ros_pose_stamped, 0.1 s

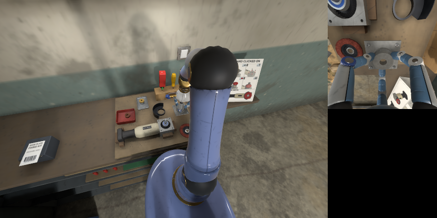R 454 -92 106, 0 0 -100, 85 -52 0, 39, tips 0 -27 146, 26 15 147, -23 13 146. Base. Head -14 52. Camera 13 132 697, 60 -15 -78, -25 -97 0
pose: {position: {x: 0.4536, y: -0.0919, z: 0.1061}, orientation: {x: -0.872, y: -0.489, z: -0.002, w: 0.001}}
gripper: {position: 0.0393}
thumb: {thumb_x: 0.0000, thumb_y: -0.0268, thumb_z: 0.1461}
index: {index_x: 0.0260, index_y: 0.0149, index_z: 0.1467}
middle: {middle_x: -0.0230, middle_y: 0.0126, middle_z: 0.1459}
base: {forward: 0.0000, left: 0.0000, turn_left: 0.000}
head: {pan: -0.250, tilt: 0.901}

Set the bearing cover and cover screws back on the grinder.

pose: {position: {x: 0.4349, y: -0.0644, z: 0.1489}, orientation: {x: -0.870, y: -0.493, z: -0.002, w: 0.001}}
gripper: {position: 0.0244}
thumb: {thumb_x: 0.0000, thumb_y: -0.0173, thumb_z: 0.1429}
index: {index_x: 0.0130, index_y: 0.0058, index_z: 0.1407}
middle: {middle_x: -0.0112, middle_y: 0.0060, middle_z: 0.1409}
base: {forward: 0.0001, left: -0.0001, turn_left: 0.000}
head: {pan: -0.252, tilt: 0.900}
